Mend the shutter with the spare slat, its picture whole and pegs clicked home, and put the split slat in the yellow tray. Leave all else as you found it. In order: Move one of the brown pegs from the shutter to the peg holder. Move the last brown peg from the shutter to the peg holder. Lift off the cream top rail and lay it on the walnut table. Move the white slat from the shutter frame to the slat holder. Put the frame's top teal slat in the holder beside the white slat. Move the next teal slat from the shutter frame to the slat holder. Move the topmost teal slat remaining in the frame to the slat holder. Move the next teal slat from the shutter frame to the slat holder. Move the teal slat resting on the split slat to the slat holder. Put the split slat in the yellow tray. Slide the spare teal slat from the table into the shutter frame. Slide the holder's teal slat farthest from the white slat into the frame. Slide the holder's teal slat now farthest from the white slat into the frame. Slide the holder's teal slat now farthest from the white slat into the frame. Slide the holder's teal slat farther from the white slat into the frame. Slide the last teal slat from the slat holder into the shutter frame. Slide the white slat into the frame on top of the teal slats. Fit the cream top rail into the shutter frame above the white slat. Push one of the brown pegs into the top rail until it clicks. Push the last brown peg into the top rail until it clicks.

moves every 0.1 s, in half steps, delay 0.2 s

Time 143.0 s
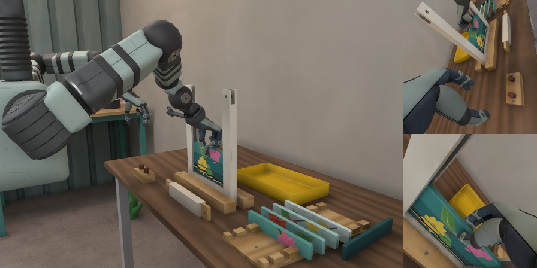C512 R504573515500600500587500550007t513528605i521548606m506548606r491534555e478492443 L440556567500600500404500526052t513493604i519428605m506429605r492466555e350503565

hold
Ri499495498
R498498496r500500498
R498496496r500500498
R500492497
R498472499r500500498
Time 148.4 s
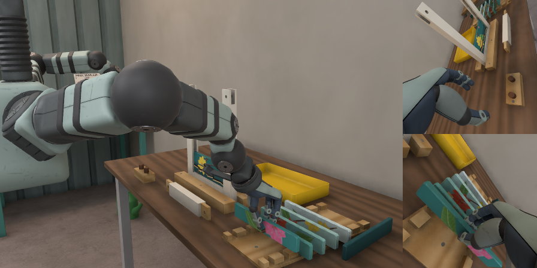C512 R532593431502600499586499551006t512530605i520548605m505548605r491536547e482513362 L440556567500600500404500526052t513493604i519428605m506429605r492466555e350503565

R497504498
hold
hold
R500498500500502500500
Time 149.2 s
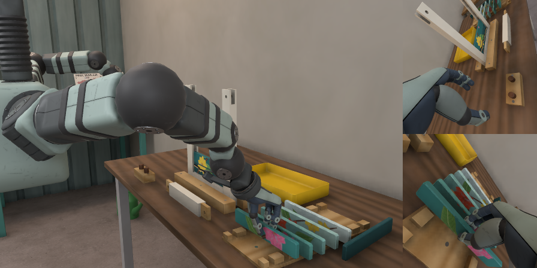C512 R532595431503600499587498549006t512530605i520548605m505548605r491536547e483514363 L440556567500600500404500526052t513493604i519428605m506429605r492466555e350503565

R498502499
R498504499
R500504497
R498506499
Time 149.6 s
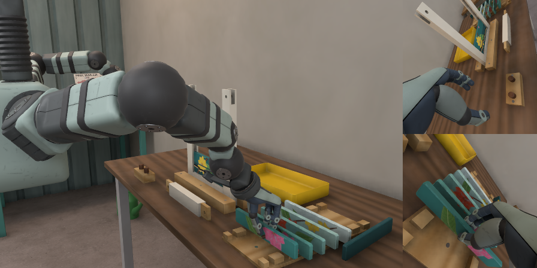C512 R532596432502600499588498547006t512530605i520548605m505548605r491536547e484513364 L440556567500600500404500526052t513493604i519428605m506429605r492466555e350503565

R498508499
R498510499
R498512499
R498508499
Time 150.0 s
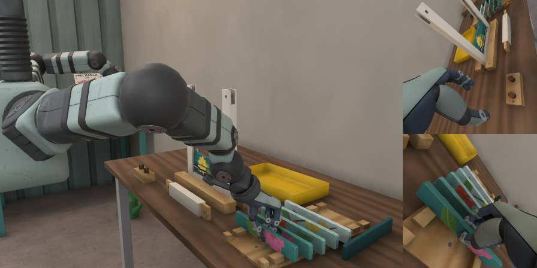C512 R532598431502600499588498547006t512530605i520548605m505548605r491536547e484514364 L440556567500600500404500526052t513493604i519428605m506429605r492466555e350503565

hold
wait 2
R498500499t501505498i499497499m500497499
Rt499500500i500499500m500499500
Rt500499500i500501500m500501500
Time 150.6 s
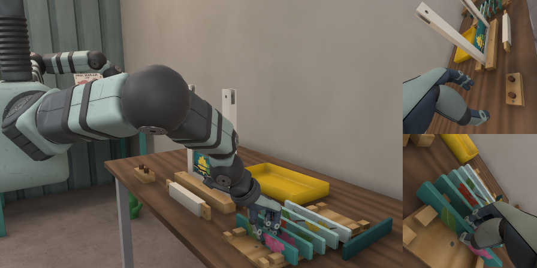C512 R532599431502600499588498547006t512530605i520548605m505548605r491536547e485514365 L440556567500600500404500526052t513493604i519428605m506429605r492466555e350503565

R498498499i500501500
R498496499t500499500i500502500m500502500
R497490498
R494470498t500495500i500505500m500505500
R492450501t501495500i500506500m500506500r500499504
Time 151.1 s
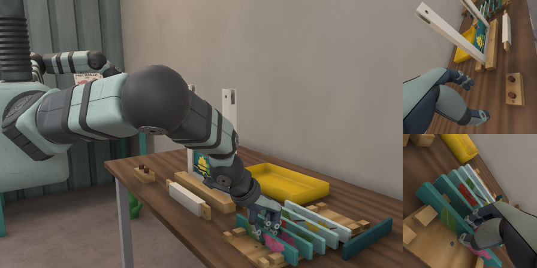C512 R532599431502600499588498547010t512528605i520550605m505550606r491536547e485514365 L440556567500600500404500526052t513493604i519428605m506429605r492466555e350503565

R481432519r500498505
R465428541r500498506
R450444565500498503500r500499505
R441464581
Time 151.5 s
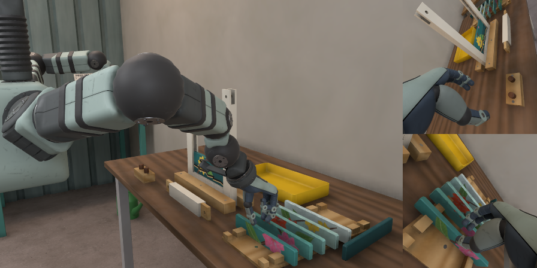C512 R529588434502600499588498547020t512523605i520555605m505556606r491535551e483511364 L440556567500600500404500526052t513493604i519428605m506429605r492466555e350503565

R435474589502498501500e525448588
R436476590502498501500r500500501e520452594
R438476591502498501500e512452605
R438476591502498501500e503452611
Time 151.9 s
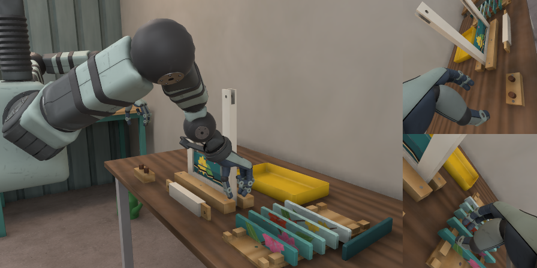C512 R517580451501600500587499549021t513523605i520556605m505556606r491534555e486499377 L440556567500600500404500526052t513493604i519428605m506429605r492466555e350503565

R440474592e494458612
R443474595
R446476594
R452476596
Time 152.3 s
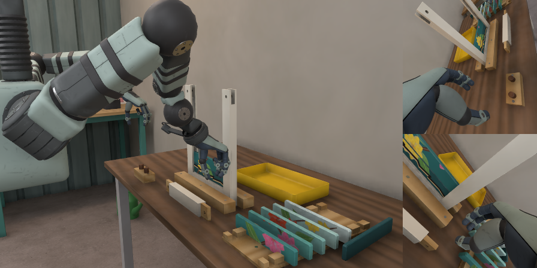C512 R504575471500600500587500550021t513523605i520556605m505556606r491534555e487488401 L440556567500600500404500526052t513493604i519428605m506429605r492466555e350503565

R468478601
R490482605
R516486603
R535494598
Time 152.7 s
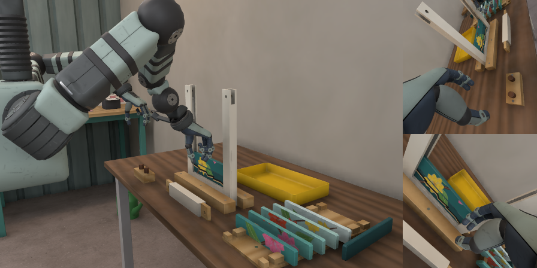C512 R495571493500600500587500550021t513523605i520556605m505556606r491534555e481483424 L440557567500600500404500526052t513493604i519428605m506429605r492466555e350503565

R538516583
R531538562e503552557
R518548533
R507544508
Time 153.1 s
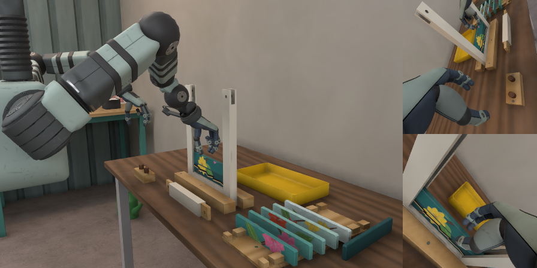C512 R502573513500600499587500550021t513523605i520556605m505556606r491534555e477488440 L440557567500600500404500526052t513493604i519428605m506429605r492466555e350503565

R501526498
R498508496
hold
R500498497
